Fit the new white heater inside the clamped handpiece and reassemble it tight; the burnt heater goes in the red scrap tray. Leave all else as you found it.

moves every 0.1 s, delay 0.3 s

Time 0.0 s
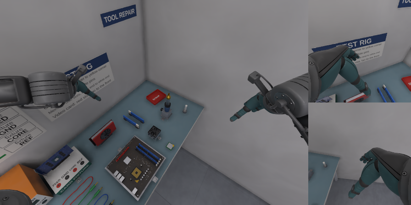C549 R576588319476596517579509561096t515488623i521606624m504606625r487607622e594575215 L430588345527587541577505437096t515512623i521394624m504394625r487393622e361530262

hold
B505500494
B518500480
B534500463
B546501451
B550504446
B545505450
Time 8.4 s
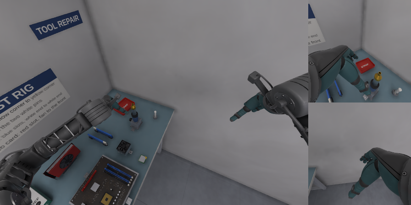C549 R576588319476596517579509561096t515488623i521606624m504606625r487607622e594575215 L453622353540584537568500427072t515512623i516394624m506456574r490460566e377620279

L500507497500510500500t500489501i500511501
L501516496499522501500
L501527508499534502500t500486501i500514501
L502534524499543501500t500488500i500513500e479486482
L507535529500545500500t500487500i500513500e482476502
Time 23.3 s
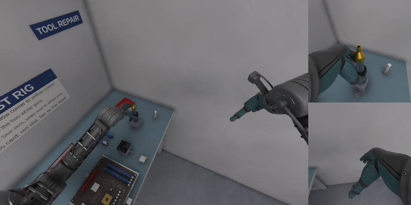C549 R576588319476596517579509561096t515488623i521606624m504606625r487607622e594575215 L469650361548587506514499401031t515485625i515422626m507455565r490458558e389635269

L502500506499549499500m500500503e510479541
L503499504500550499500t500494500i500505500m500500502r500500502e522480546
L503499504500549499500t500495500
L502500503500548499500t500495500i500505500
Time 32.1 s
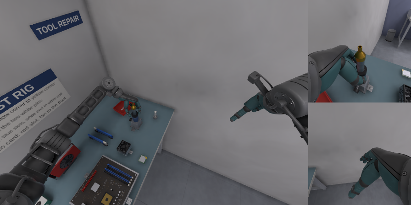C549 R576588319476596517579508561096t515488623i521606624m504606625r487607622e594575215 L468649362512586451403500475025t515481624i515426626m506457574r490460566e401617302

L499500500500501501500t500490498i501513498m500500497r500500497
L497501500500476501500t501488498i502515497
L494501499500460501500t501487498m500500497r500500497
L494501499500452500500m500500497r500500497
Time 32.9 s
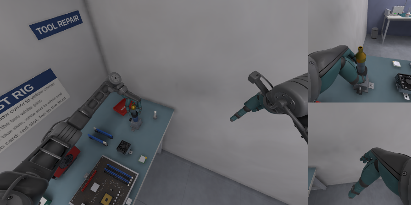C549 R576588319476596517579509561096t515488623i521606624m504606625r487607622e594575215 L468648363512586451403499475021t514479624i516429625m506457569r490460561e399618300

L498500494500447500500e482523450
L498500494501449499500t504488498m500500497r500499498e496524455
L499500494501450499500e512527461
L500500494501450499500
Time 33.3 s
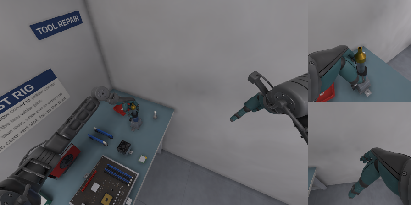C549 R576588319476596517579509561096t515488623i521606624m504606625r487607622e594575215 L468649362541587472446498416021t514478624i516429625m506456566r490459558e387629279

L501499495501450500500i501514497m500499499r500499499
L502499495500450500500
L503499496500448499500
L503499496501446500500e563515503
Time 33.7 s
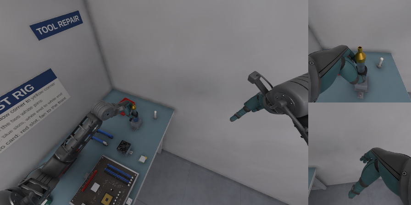C549 R576588319476596517579509561096t515488623i521606624m504606625r487607622e594575215 L468649361549587503507499400021t515478624i516429625m506456564r490459557e393638267

L504499496501452500500e556506510
L504499498500464500500t502490498i501511498r500499500e540499514
L501499499500490500500t501496499i500504499e508498507
L498499501500517500500t500501500i500499500r500501500
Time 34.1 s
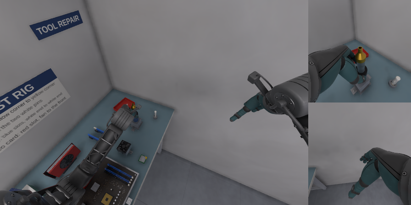C549 R576588319476596517579509561096t515488623i521606624m504606625r487607622e594575215 L468649361534587536573499432022t516479624i515429625m506456563r490458556e417647264

L496500502500539500500t500504500i500498500r500501500e449496491
L496500504500551500500t500505500i501496500e435488494
L497499504500553499500t499507500i500494500m500501504r500501504e434481500
L498498504501551499500t499505500m500501507r500501505
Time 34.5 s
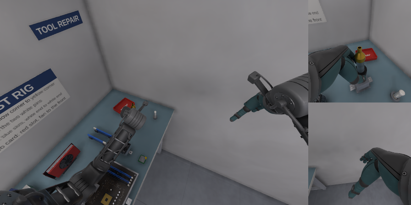C549 R576588319476596517579509561096t515488623i521606624m504606625r487607622e594575215 L469649361530587538580499439023t516479624i515427625m506456563r490458556e415646265

L500498504501549499500m500502507r500502506
L500498504500548499500m500500506r500501506
L500498505500547499500m500500504e474467530
L500499505500547499500m500499503r500500503e490472535
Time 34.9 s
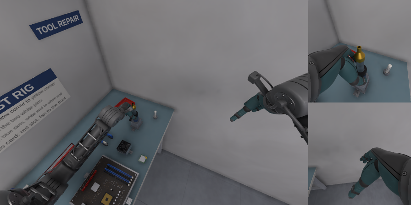C549 R576588319476596517579509561096t515488623i521606624m504606625r487607622e594575215 L468649361547587511525499403032t515485624i515422625m506457567r490459559e395640266

L502499505499549498500e506477541
L502499505499550499500t500495500i500505500e521481546
L502498505500549499500m500500501e533483547
L503499503500548499500t500495500i500505500
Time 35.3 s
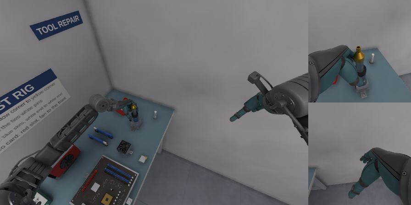C549 R576588319476596517579509561096t515488623i521606624m504606625r487607622e594575215 L468649361544587477456499410033t515486624i515421625m506457573r490460565e384627279

L504500502500548499500t500496500i500505500
L504500502501548499500t500496500i500505500
L504499501501546500500t500496500i500501500
L503499500500540500500t500496500
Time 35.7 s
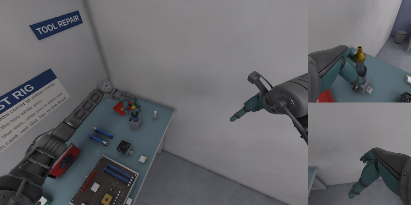C549 R576588319476596517579508561096t515488623i521606624m504606625r487607622e594575215 L468649362515586451405499470026t515482624i515426625m506457574r490460566e402616303

L502499500500525500500t500497499i500505499e530477517
L500499500500498501500t500493499i501511498m500500497r500499498
L497501500500474501500t501487497i502515497r500500497
L495501499500460500500m500500497
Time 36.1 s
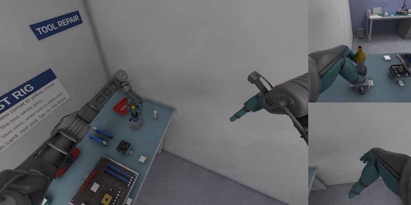C549 R576588319477596517579508561096t515488623i521606624m504606625r487607622e594575215 L469648362485586451405501531023t515479625i515426626m506457574r490460566e422606315

L494500499500453500500t502487497i501513497m500500497r500500497e440526463
L495500498500451500500m500500497r500500497
L496500497500451500500m500500497
L497500496500451500500m500500497r500500497e459520452
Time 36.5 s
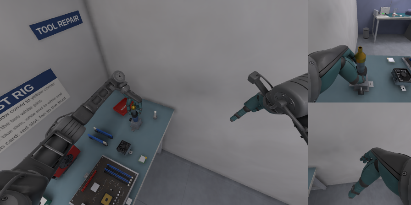C549 R576588319476596517579509561096t515488623i521606624m504606625r487607622e594575215 L468648362503586449400500493021t514478624i516429625m506457571r490460563e403614305

L497500496500451500500e474527450
L497500496500450500500t504488498m500500497r500499497e483525453
L498500495501451500500e491522459
L499500495501452500500m500500497e505525464
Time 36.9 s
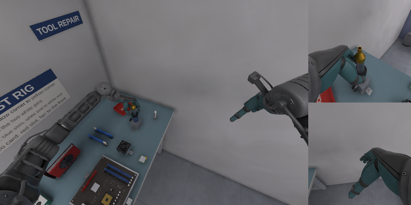C549 R576588319476596517579509561096t515488623i521606624m504606625r487607622e595576214 L468649362531587461423499436021t514478624i515429625m506457568r490460560e387620291

L500500495501453499500t503488498m500499498r500499499
L500500495500452499500
L501499495500451500500
L502499496500448500500t501488498i502514497m500499499r500499499
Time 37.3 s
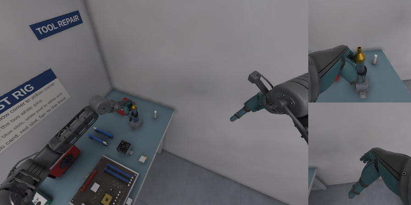C549 R576588319476596517579509561096t515488623i521606624m504606625r487607622e594575215 L468649362548587491483499401021t515478624i515429625m506456565r490459557e384630274

L503499496501444500500
L503498496501448500500e565513509
L504497497500457501500e554504514
L502497498500472501500
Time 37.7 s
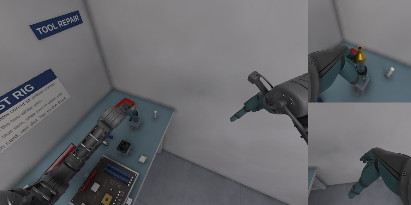C549 R576588319476596517579509561096t515488623i521606624m504606625r487607622e594575215 L468649361540587529560498420021t516478624i515429625m506455563r490458556e410645266

hold
L499500500500497500500t499488497
L499500500500499500500
hold
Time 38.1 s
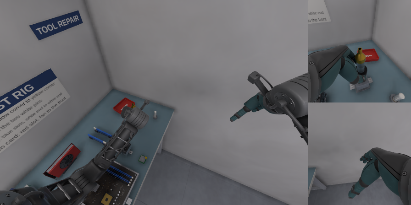C549 R576588319477596517579508561096t515488623i521606624m504606625r487607622e594575215 L469648361519587545592500461021t516478624i515429625m506455562r490457556e425646270

Lt500488498i502513498
L499501500t501494499i501506499
L499503500t501500500i500499500
Lt501502500i500497500
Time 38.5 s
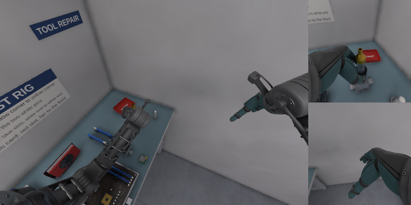C549 R576588319476596517579509561096t515488623i521606624m504606625r487607622e594575215 L469648361519587546593500462022t515478624i515429625m506455562r490457556e426646270

Lt500504500i500496500
L500497500501500500500t500506500i500494500m500501503r500501503
L499490500503500499500t499501500i500499500m500501509r500502508
L499484500504504499500t500495500i501505500m500501511r500502510
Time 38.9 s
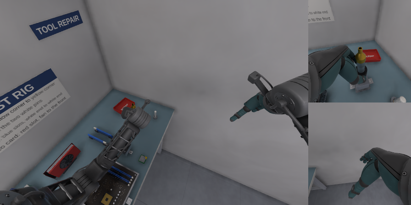C549 R576588319476596517579509561096t515488623i521606624m504606625r487607622e594575215 L469649361519587546593500462025t516480624i515427626m506455562r490457556e426646270

L498480500504511499500t500489499i501511499m500501506r500501505
L497481501503518498500t500498500i500502500m500500504r500500503
L497484501502523498500t500495499i500505499m500500501e469497497
L498488501502523499500t499498500i499503500m500500502
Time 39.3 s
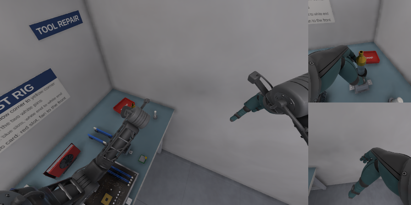C549 R576588319476596517579509561096t515488623i521606624m504606625r487607622e594575215 L469645361521585548592500460027t515482624i515425626m506456570r490459563e424646270

L498492501502519499500r500500501
L499497500501512499500t500498501i500503501
L500499500500505500500t500498501i500504501
Lt500497500i500505500
